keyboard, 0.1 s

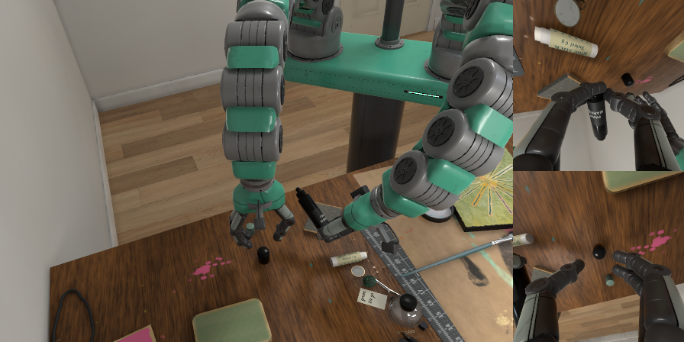R -34 637 536, 0 100 0, -100 0 -8, 40, tips 0 -29 145, 12 28 146, -12 28 146. L 93 640 541, -56 78 27, -73 -32 -60, 6, tips 0 14 144, 12 3 143, -12 -22 147. Camera 710, -5 66 75, 100 7 0

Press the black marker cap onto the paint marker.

R> d1 x1 L> d2 f1 i4 q4 x6
